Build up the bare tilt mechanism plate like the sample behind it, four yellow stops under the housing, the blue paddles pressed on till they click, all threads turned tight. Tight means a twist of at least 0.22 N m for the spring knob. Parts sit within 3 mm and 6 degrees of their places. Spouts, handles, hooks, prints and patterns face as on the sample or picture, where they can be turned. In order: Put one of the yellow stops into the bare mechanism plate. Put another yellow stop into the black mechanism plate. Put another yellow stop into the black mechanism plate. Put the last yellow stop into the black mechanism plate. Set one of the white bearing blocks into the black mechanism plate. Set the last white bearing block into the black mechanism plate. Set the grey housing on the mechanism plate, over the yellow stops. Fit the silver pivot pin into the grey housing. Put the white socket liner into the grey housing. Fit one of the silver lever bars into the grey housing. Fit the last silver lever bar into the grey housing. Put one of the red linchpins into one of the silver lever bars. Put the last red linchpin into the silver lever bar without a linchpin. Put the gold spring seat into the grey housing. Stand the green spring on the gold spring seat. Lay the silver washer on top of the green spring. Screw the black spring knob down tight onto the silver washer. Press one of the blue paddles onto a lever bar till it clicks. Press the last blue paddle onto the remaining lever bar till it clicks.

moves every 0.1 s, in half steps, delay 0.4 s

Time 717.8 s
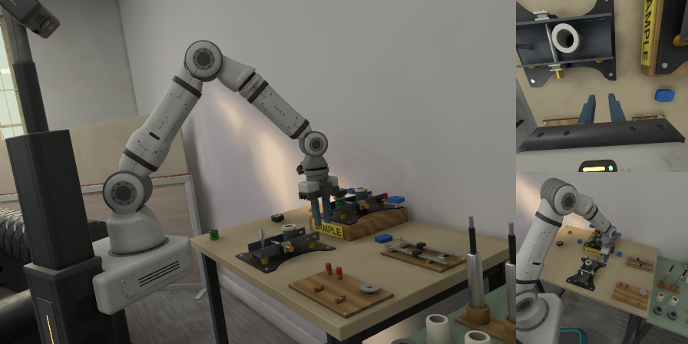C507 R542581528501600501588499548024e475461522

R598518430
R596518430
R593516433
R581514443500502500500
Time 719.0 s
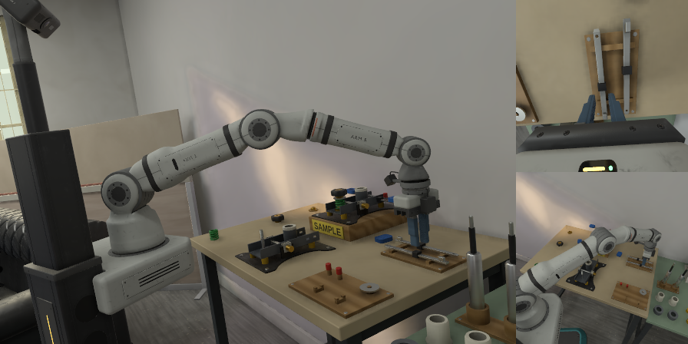C507 R591590493500600501588499547024e501507505

R504516489
R504532489
R504540493
R501536496
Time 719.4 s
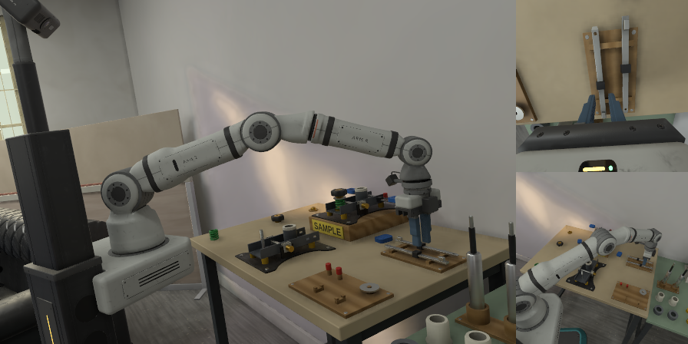C507 R591590492501600501588499548024e502508504

R500524498500498500476
R500512500
hold
hold
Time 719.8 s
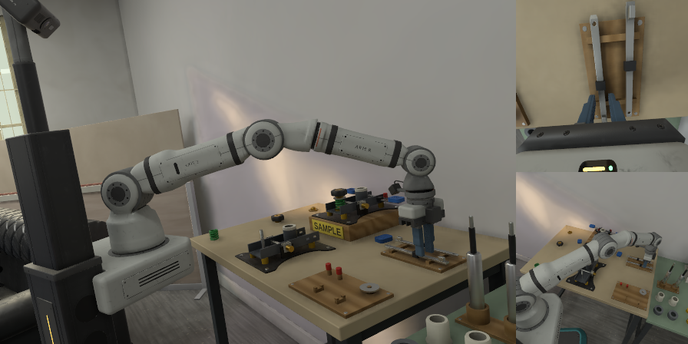C507 R592596491501600501588499547024e503512503

R500498500
R500490500
R498480502
R491470502
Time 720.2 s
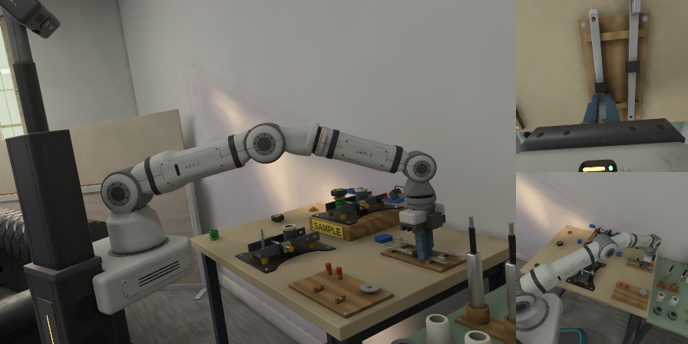C507 R592599491501600501588499548011e503515503

R482470507
R466478518
R445492528
R423500537
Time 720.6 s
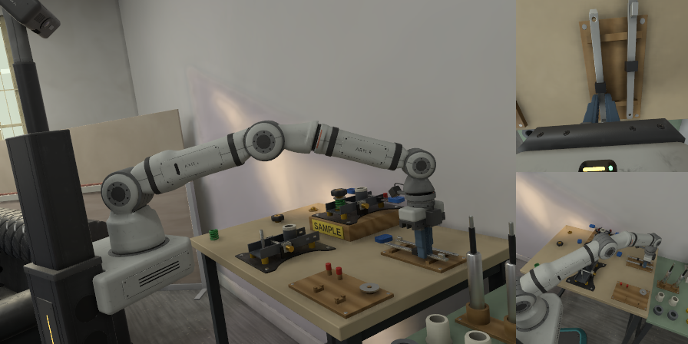C507 R592596491501600501588499548011e503513503

R407502545500500500500
R398502549
R392504550
R394504550
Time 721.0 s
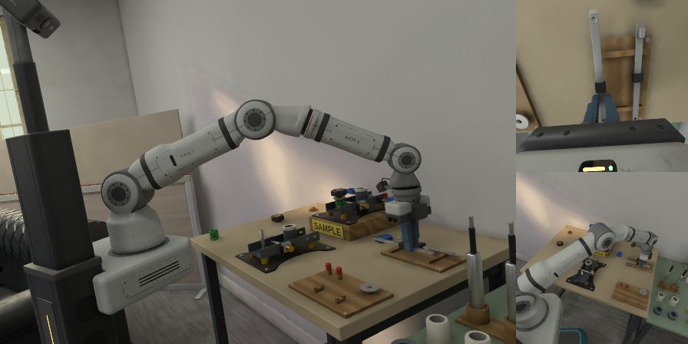C507 R581593496501600500588499548011e497494506

R398504549
R414502542
R432502533
R455502521
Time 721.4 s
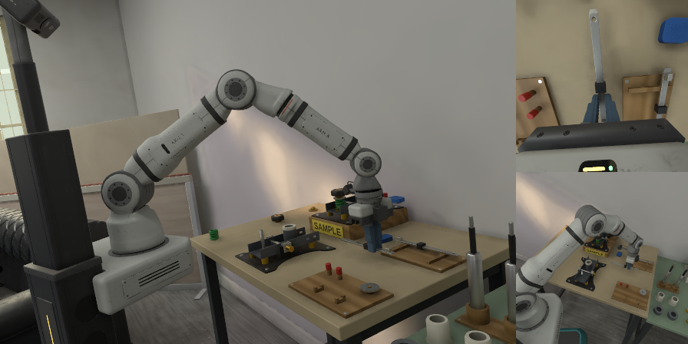C507 R562594505502600500588498548011e490480510

R471502512
R487500505
hold
hold
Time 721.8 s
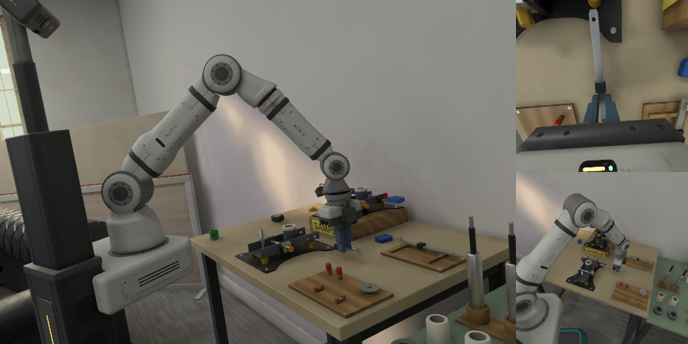C507 R544595513501600500588499548011e481468515

R497498504500500502500
R494498509497500504500
R491498514
R491500514
R493500513
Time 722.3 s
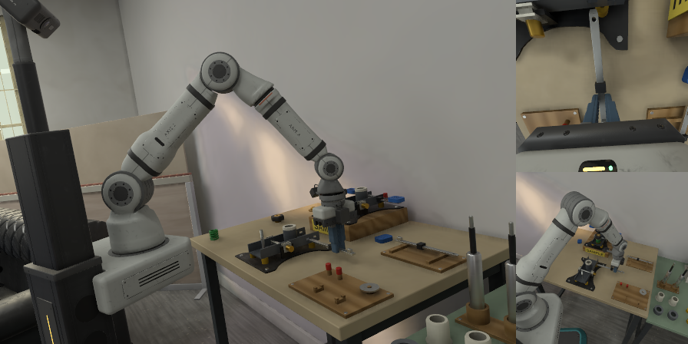C507 R543595514501600500588499548011e481467516

R494500511
hold
hold
hold
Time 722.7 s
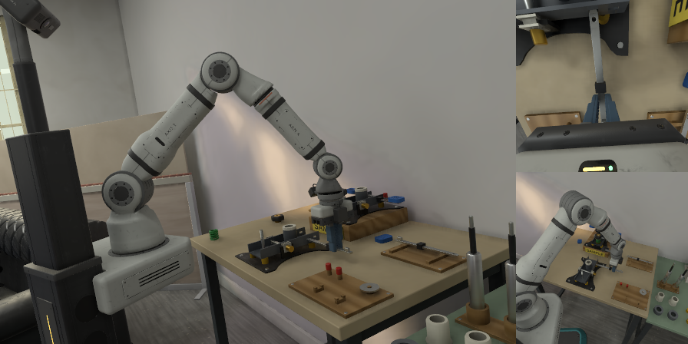C507 R541595517499600499588501548011e480467518

R494498509
R490498518
R484498529
R481500535
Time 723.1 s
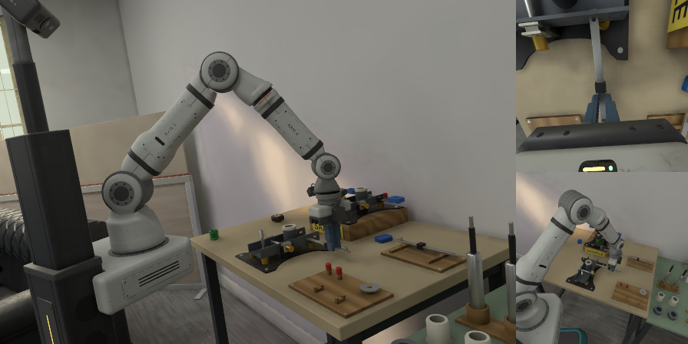C507 R540595518499600499588501548011e480466518

R478500538
R478500538
R478500538
R480500537
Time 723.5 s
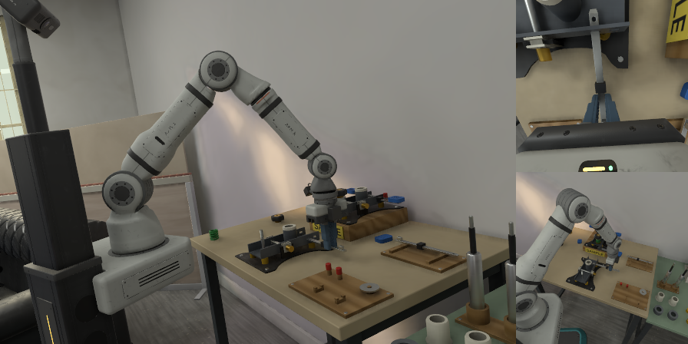C507 R537595524499600499588501548011e479465521

R484500529
R490500518
R494500509
hold
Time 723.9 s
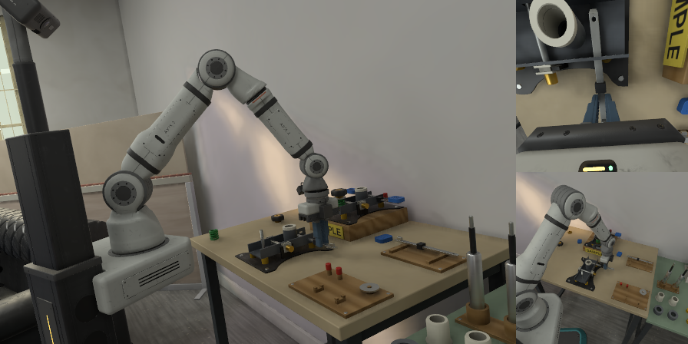C507 R533595532499600499588501548011e477463526

hold
hold
R496500507
R491498516
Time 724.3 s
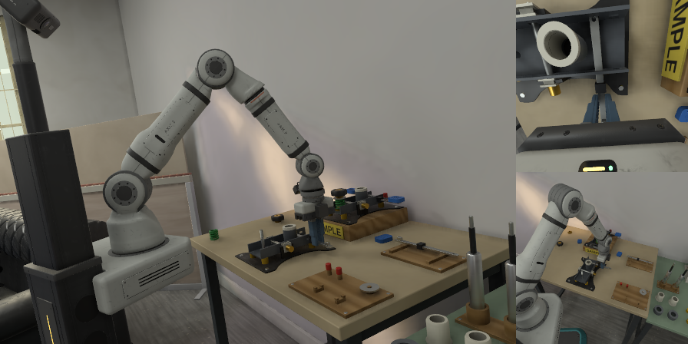C507 R531595534499600499588501548011e476463527

R490498520
R491500516
R494500509
hold
hold
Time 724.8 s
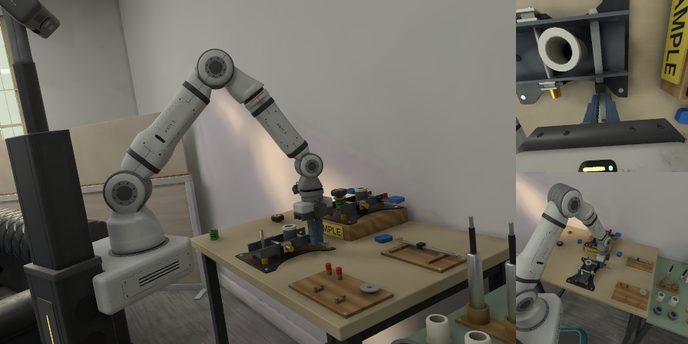C507 R530595536499600499588501548011e475462529

R500500500500500500510
R500500500500500500508
hold
hold
hold
